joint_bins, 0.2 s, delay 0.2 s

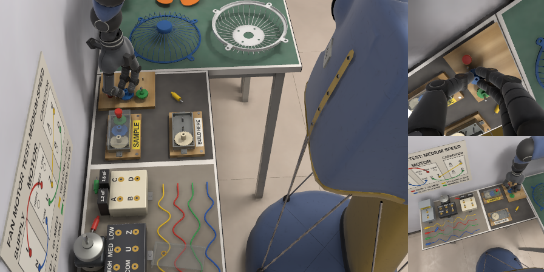R joints 119 29 -125 116 -65 15 -69, 677 -141 47, -3 -5 -100, -48 -87 6, 3, tips 0 -15 176, 15 8 177, -15 13 178. Torso joints 562. Base. Camera 403 841 1093, 3 -62 -79, -100 -5 0

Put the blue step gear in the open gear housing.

132 129 131 130 125 133 133 0 128 128 128 128 128 128 128 127 127 128 128 128 128
